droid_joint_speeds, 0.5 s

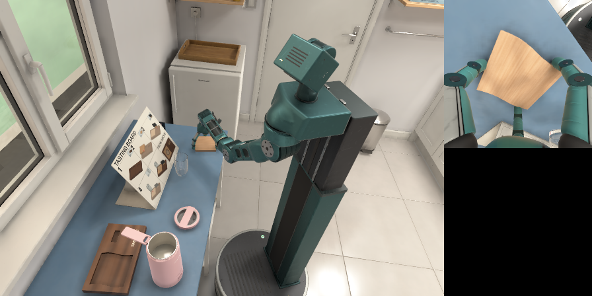R joints 74 40 62 -19 -67 -150, 209 -557 17, 0 1 -100, 21 98 1, 127, tips 0 -67 154, 64 37 154, -64 37 154. Torso joints 591. Base. Camera 477 623 1074, -22 -71 -67, -96 26 4

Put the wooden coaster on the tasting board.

[0.00, 0.02, 0.15, 0.02, -0.16, -0.06, 0.24, 0.000, 0.000, 0.000, 0.000, 0.000, 0.000, 0.000, 0.000, 0.000, 0.000, 0.000, 0.000, 0.000]
